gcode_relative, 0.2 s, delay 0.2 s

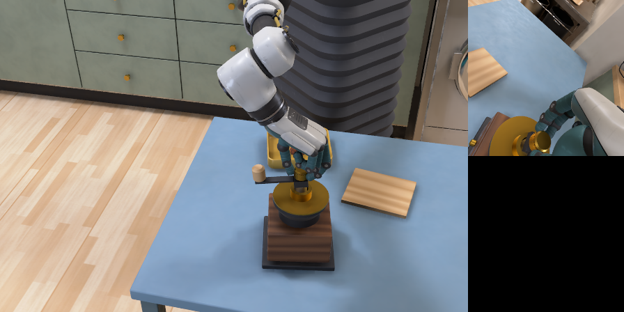R 509 -534 195, -1 0 -100, 68 73 0, 21, tips 16 26 125, 24 62 126, 6 61 126, -10 40 66, -21 39 60. Base. Camera 1186 -1091 902, -68 41 -61, 54 84 -3

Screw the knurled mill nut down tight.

G91 G1 X-0.1 Y0.3 Z0.3 A0.1 B0.1 C-0.9 S4.7
M100 (index) 0.0 -1.2 0.3
M100 (little) 1.0 0.0 -1.2
